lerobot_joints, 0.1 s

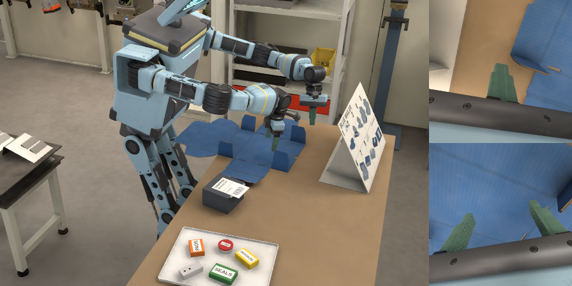R joints 101 12 -103 72 -83 77 29, 506 -38 66, -12 3 -99, 50 -86 -8, 86. L joints 89 17 -69 54 77 -80 -56, 640 125 104, 11 -25 -96, -99 -4 -10, 0. Torso joints 487. Base. Camera 961 -1820 1148, -32 80 -51, 93 37 0
{"right_j1.pos": 100.8, "right_j2.pos": 11.5, "right_j3.pos": -103.1, "right_j4.pos": 72.1, "right_j5.pos": -82.7, "right_j6.pos": 77.4, "right_j7.pos": 28.8, "right_grip.pos": 78, "left_j1.pos": 88.7, "left_j2.pos": 16.9, "left_j3.pos": -69.3, "left_j4.pos": 53.5, "left_j5.pos": 77.0, "left_j6.pos": -80.2, "left_j7.pos": -55.7, "left_grip.pos": 0, "t1.pos": 487.2, "forward.pos": 0.0, "left.pos": 0.0, "turn_left.pos": 0.0}

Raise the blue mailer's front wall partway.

{"right_j1.pos": 100.8, "right_j2.pos": 9.4, "right_j3.pos": -104.6, "right_j4.pos": 72.1, "right_j5.pos": -78.7, "right_j6.pos": 79.3, "right_j7.pos": 54.0, "right_grip.pos": 100, "left_j1.pos": 85.9, "left_j2.pos": 17.0, "left_j3.pos": -69.4, "left_j4.pos": 52.0, "left_j5.pos": 75.3, "left_j6.pos": -75.3, "left_j7.pos": -57.6, "left_grip.pos": 0, "t1.pos": 486.9, "forward.pos": 0.1, "left.pos": -0.1, "turn_left.pos": 0.0}
